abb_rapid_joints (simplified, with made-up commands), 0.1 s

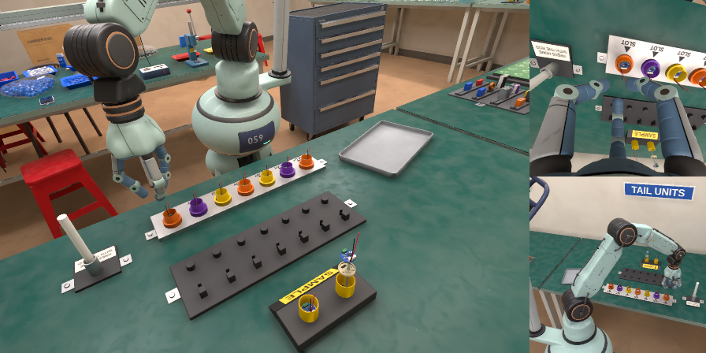R joints 49 30 92 10 51 -122, 342 -404 114, 3 -1 -100, 38 92 0, 27, tips 0 -21 147, 18 11 147, -19 11 147. Torso joints 227. Base. Camera 853 -441 439, -72 40 -57, 54 84 -9
MoveAbsJ [49.0,29.8,91.9,10.5,50.9,-122.4], v10, fine, tool0;
g_MoveTo 26.9;
Set_thumb [0.0,-21.4,146.5];
Set_index [18.5,10.9,147.0];
Set_middle [-18.6,10.7,146.9];
Set_torso [226.8];
Set_base [0.0,0.0,0.0];

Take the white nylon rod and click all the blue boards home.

MoveAbsJ [51.1,32.6,83.0,10.0,57.6,-104.8], v400, fine, tool0;
g_MoveTo 27.9;
Set_thumb [0.0,-21.7,146.5];
Set_index [19.0,11.4,147.0];
Set_middle [-18.7,11.5,146.9];
Set_base [0.1,0.0,0.0];
